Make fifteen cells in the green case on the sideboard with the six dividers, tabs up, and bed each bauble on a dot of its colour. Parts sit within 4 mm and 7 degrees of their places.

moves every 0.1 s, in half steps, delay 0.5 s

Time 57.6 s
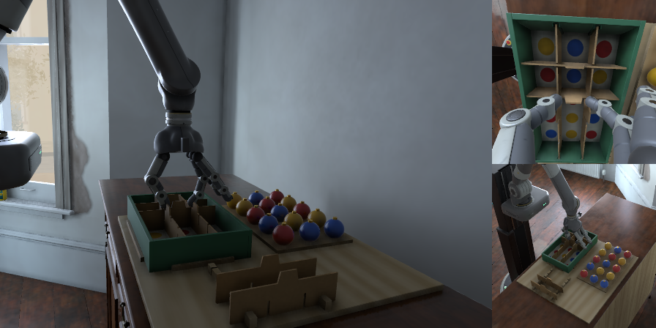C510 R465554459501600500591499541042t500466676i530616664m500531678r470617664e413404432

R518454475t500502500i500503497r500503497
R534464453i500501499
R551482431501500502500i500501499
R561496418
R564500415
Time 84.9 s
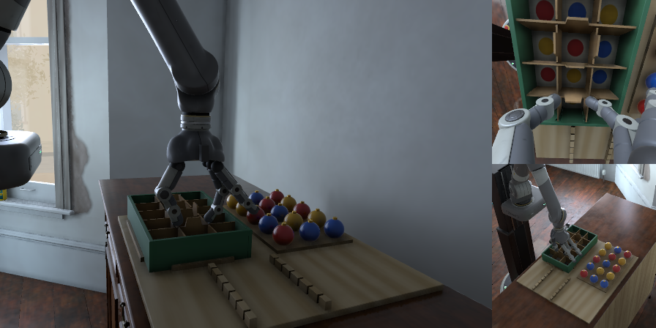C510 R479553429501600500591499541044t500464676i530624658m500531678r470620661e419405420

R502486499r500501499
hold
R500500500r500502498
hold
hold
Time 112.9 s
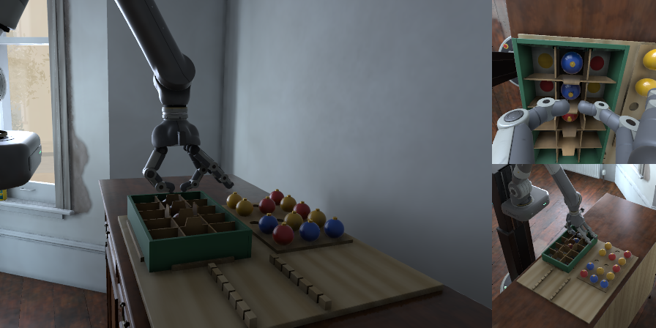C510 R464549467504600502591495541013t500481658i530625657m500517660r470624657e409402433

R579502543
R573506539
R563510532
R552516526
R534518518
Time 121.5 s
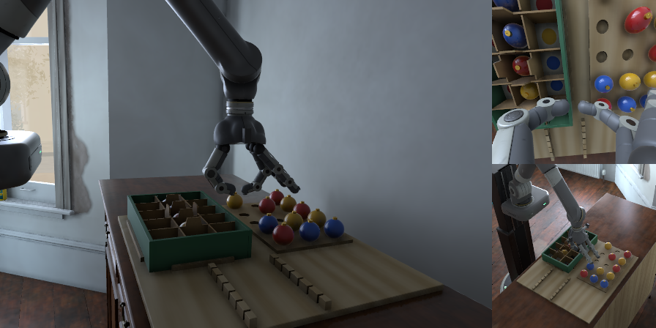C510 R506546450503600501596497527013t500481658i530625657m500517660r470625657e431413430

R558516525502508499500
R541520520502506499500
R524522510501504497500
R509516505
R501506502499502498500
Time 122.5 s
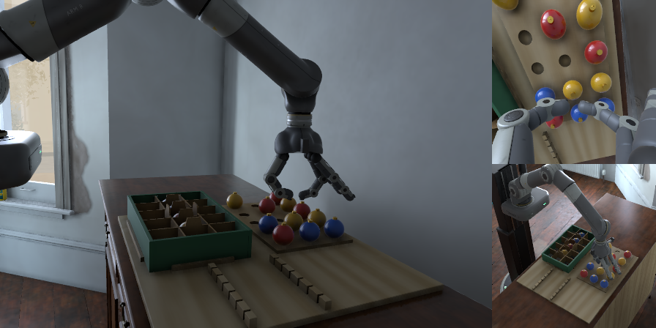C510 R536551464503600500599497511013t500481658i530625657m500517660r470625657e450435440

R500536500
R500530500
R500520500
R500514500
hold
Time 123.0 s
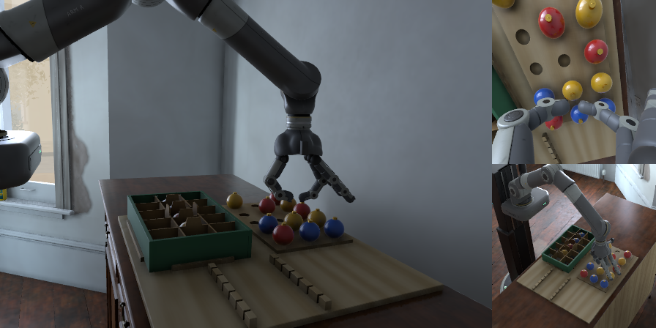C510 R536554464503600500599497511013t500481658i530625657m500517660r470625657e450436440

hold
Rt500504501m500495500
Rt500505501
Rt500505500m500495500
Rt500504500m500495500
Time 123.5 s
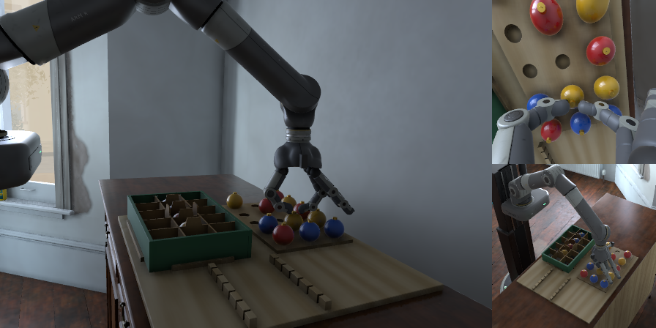C510 R536560464503600500599497511013t500481658i530625657m500517660r470625657e453439441

R500502500t500501500m500498500
Rt500500499i500498501m500497498r500499501
Ri500496504r500496503
R500496500t500502499i500493506m500496498r500494505
R500488500i500492506m500497499r500495505
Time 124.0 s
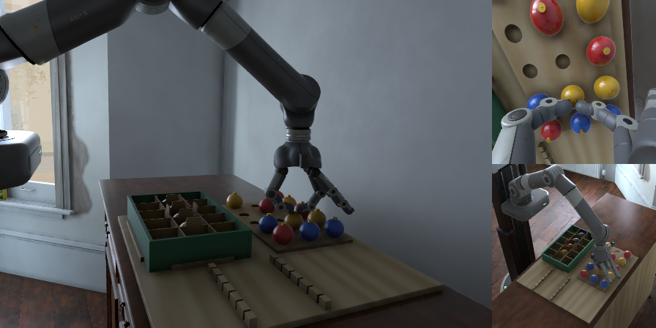C510 R536560464503600500599497511004t500485658i530625657m500513661r470625657e453439441

R500474500t500503499r500493506
R499466498i500495504r500495504
R499478498i500496503r500498501
R500492500
hold
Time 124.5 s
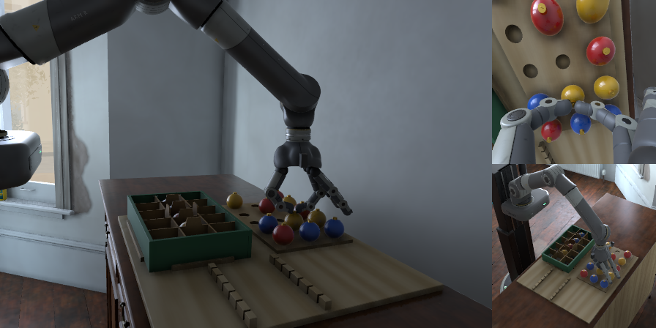C510 R536559464503600500599497511003t500484658i530620661m500511660r470620661e453439441

hold
R499482498
R497460497
R488442492
R478436483
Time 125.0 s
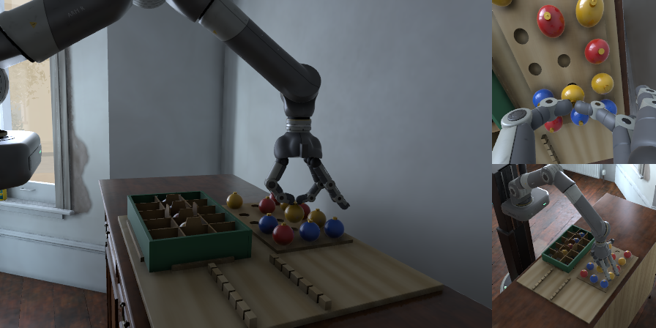C510 R536554464503600500599497511003t500485658i530612667m500511660r470611668e451436441

R460440467
R441454453
R429472445e446440460
R423488441e446446460
R422498439e446452469
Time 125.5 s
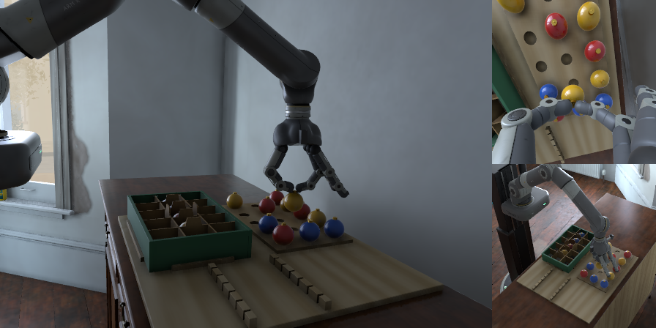C510 R534543462504600500599496511003t500485658i530611667m500511660r470611668e446429439

R421500440
R421500440
R422500438
R422500438
R422502439
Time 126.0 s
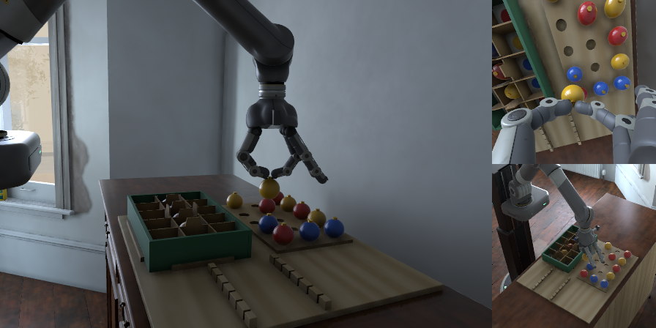C510 R516536448504600500599496511003t500485658i530611667m500511660r470611668e433415431

R428512443
R436526451
R458546468
R480560484
R494562496
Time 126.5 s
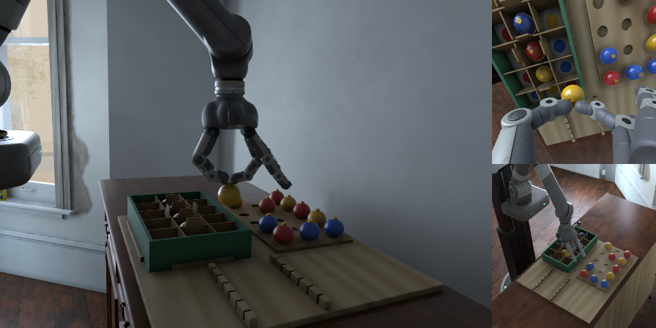C510 R494536431504600501599496511003t500485658i530611667m500511660r470611668e417404423

R500554500
R498544501
R498534501
R500524500
R500516500
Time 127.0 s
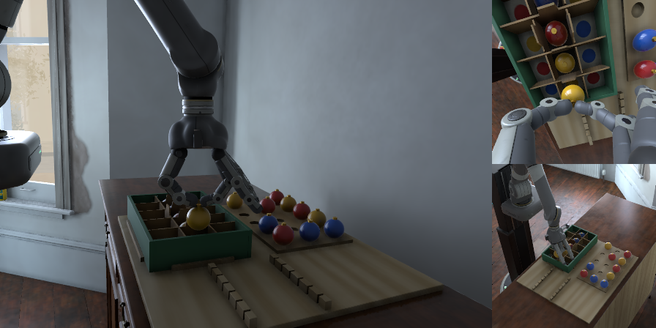C510 R482549422503600500599497511003t500485658i530611667m500511660r470611668e417404420

hold
hold
hold
hold
Rt500502499i500499500m500498499r500505497
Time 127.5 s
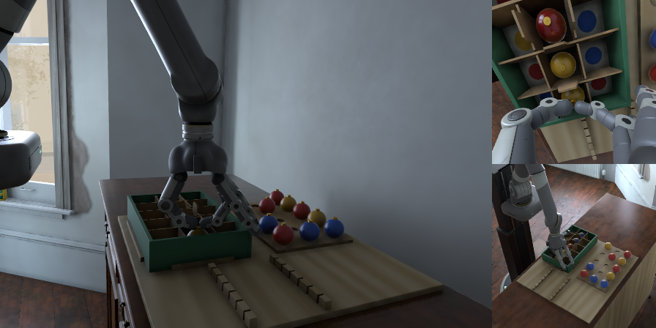C510 R482558422503600500599497511003t500485658i530611667m500511660r470611668e423407420

Rt500501500i500499500m500499500r500502499
Rt500499500i500501500m500501500r500499500
Rt500497500i500501500m500502500
Rt500496500m500504500r500497502
Ri500505496m500505500r500504497
Ri500509493r500510493
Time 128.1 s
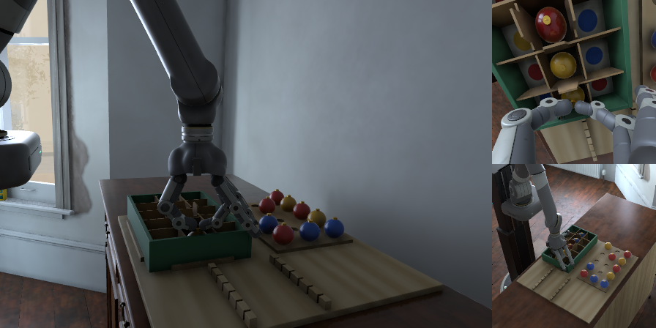C510 R482558422503600500599497511003t500485658i530611668m500511660r470612668e424408420

Ri500510492r500512491
Ri500508494r500509492
Ri500505496r500505495
Rr500503497
R500496500i500501499r500505496
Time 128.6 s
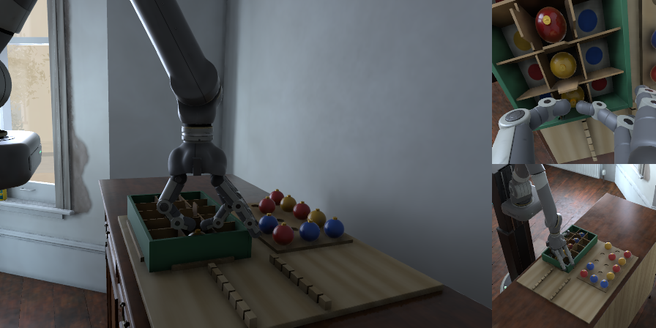C510 R482558422503600500599497511009t500482658i530612667m500515660r470611668e424408420

R500490500
R500480500
R503468501500498500500
R513456505500492500500
R526452511501486502500
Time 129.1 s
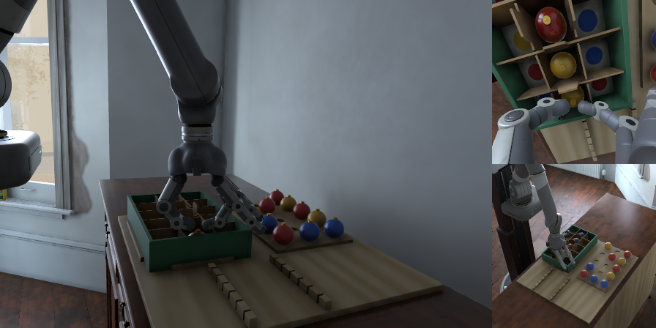C510 R482558422503600500599497511012t500481658i530624658m500517660r470619662e424408420

R550466520501478502500
R572484531499470503500
R583494532499466503500
R584498534498466501500
R581500533500466500500
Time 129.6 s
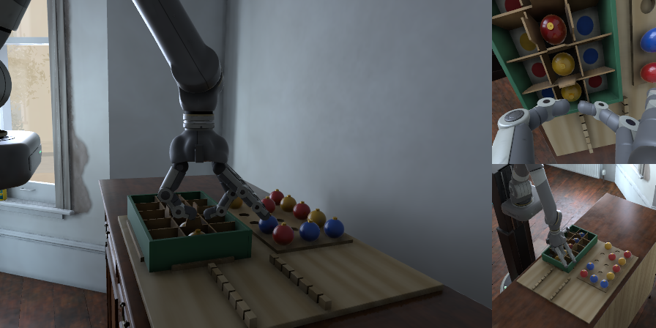C510 R483551423504600500599496514012t500481658i530624657m500517660r470625657e419405420

R580500536500466500500
R579504532500468500500
R574508532500468500500
R563512526500474500500
R548518521500478500500
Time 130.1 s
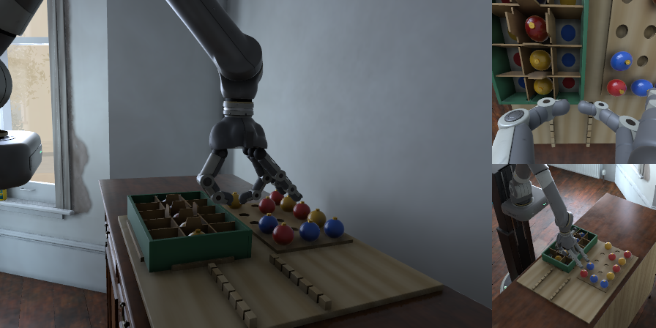C510 R502546430501600500591499541012t500481658i530624657m500517660r470625657e428410421

R530520514499484498500
R514520507501490497500
R505512502
hold
hold
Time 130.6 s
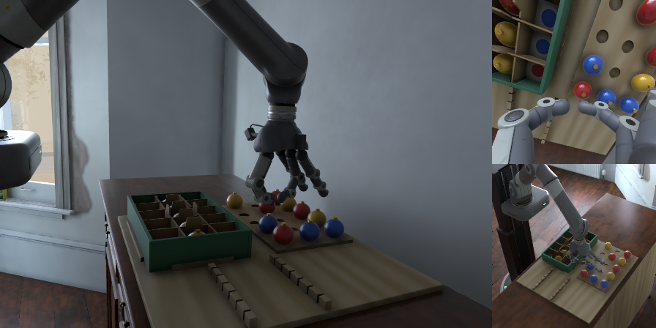C510 R524548440499600500573500568012t500481658i530624657m500517660r470625657e445425423

hold
R498516501
R500532500
R500536500
R500528500
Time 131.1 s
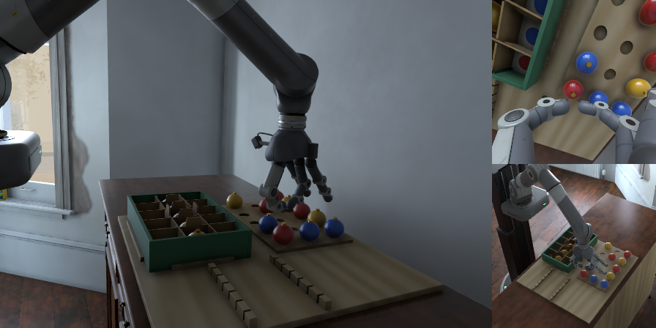C510 R527552441500600501569500573012t500481658i530624657m500517660r470625657e447427423

R500520500
R500514500
hold
hold
Rt500505500m500495500
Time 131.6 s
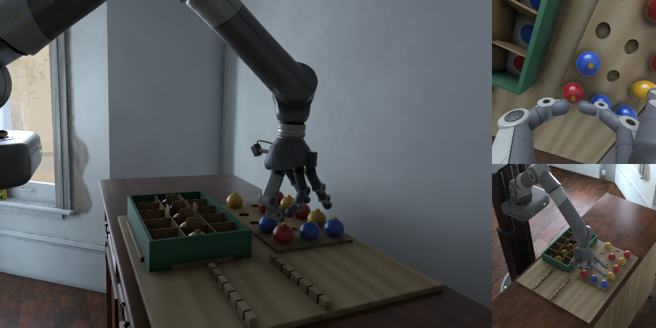C510 R527557441500600501569500573012t500481658i530624657m500517660r470625657e449430423

hold
Rt500505500m500495500
R500500500498498501500t500504500m500494500
Rt500500499m500498498
R500502500500500500500t500500498i500496504m500497497r500497503
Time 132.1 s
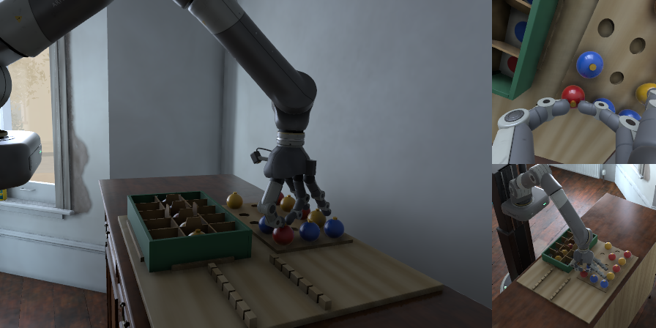C510 R527560441500600501569500573012t500481658i530624657m500517660r470625657e450431424

Ri500493506r500495504
R499496498t500502499m500497499r500494505
R500486500i500495504r500495504
R500474500i500496503r500494505
R500466500
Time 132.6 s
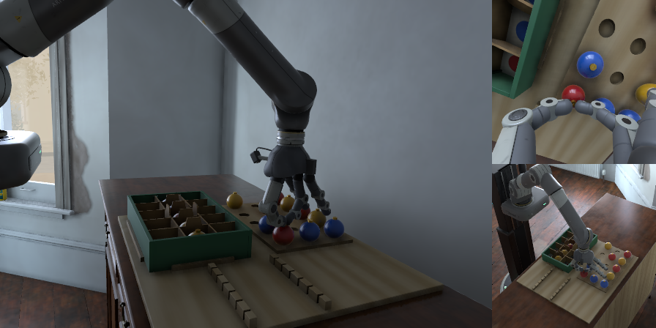C510 R527560441500600500568500573003t500485659i530624657m500512661r470625657e450431424

R500476500i500497502r500496503
Ri500497502r500499500
hold
Ri500497502r500498501
R498496501
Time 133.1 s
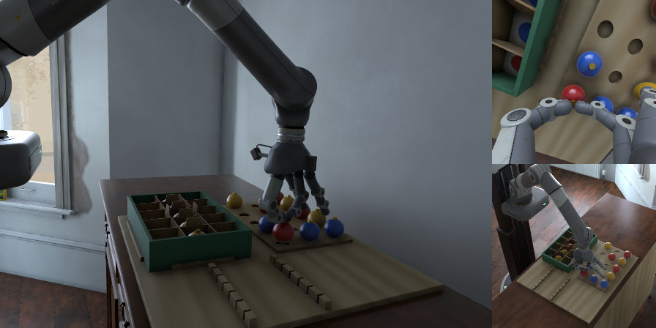C510 R527557441500600500568500573003t500485658i530617664m500511660r470617663e449430424

R497480499
R495460498
R481444491500492500500r500498501
R461442484500480500500
R435454475500472500500
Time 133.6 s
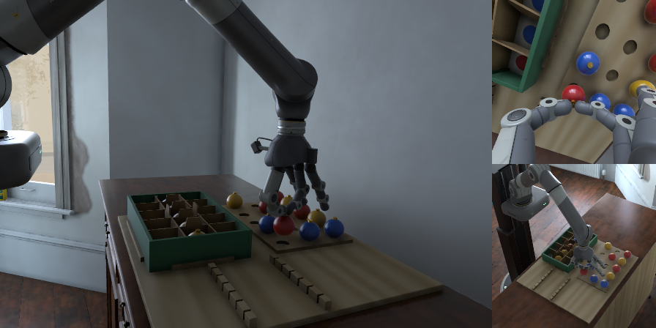C510 R527554441500600500568500573003t500485658i530613666m500511660r470614666e448428424

R417472468500468500500
R412490466499466503500
R414506467499466503500
R430528473499474503500
R448546481501484502500
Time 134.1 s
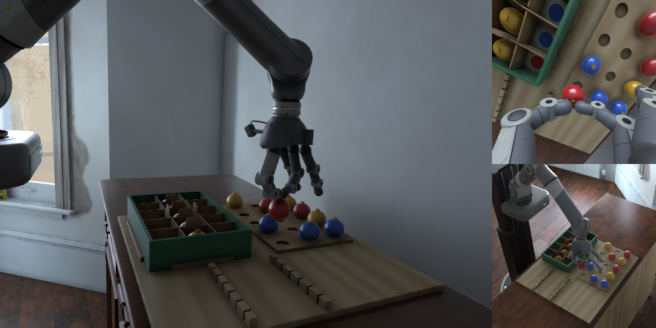C510 R523543439501600500563500578003t500485658i530611667m500511660r470610668e441421421

R474556489
R491556495
R500546500
R498536501
R498526501
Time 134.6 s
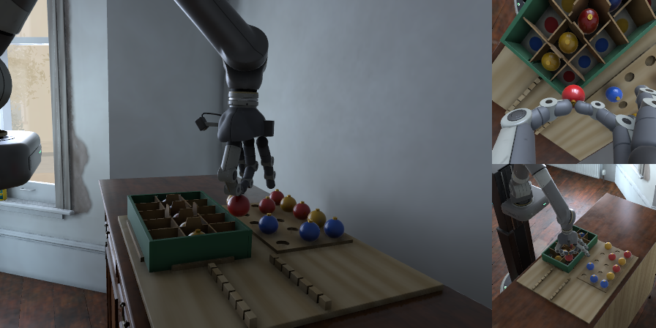C510 R499544430501600500535500594003t500485658i530611667m500511660r470610668e426409415

R500518500
hold
hold
hold
hold
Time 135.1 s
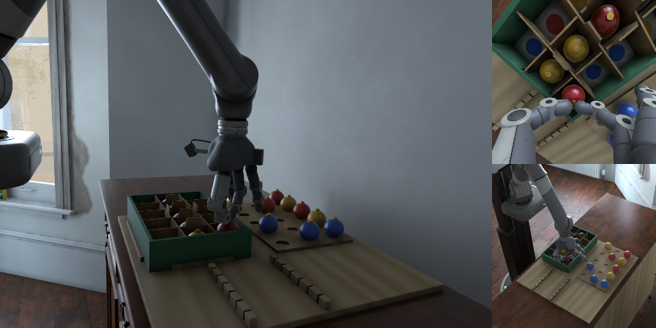C510 R497556429500600500534500594003t500485658i530611667m500511660r470610668e432413415

Rm500498500
Rt500501500m500499500
Rt500499500m500501500
Rt500497500m500502499
Rt500496500m500504500
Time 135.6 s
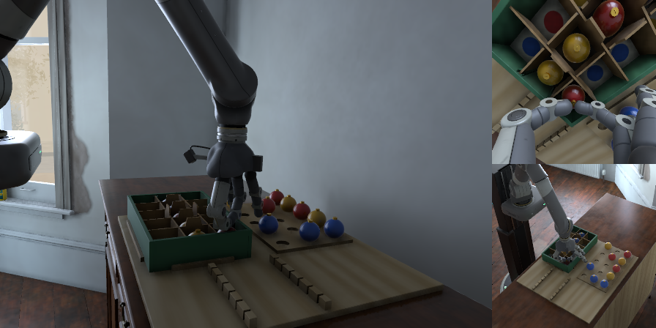C510 R497558429500600500534500594003t500485658i530611667m500511660r470610668e433414415

Ri500506495m500505500r500507495
Ri500510493r500510493
Ri500511492r500510493
Ri500507494r500508494
R500496500i500503497r500505496
